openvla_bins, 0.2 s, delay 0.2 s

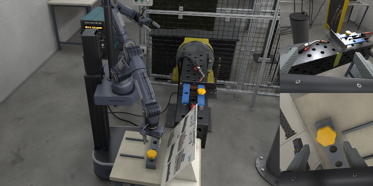R 62 269 1441, 2 83 55, -90 -23 38, 66. L 110 -507 2126, 74 58 -35, -63 38 -68, 110. Base. Camera 1177, -2 -83 -55

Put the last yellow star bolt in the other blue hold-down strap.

128 135 133 128 128 128 153 128 128 128 128 128 128 255 128 128 128
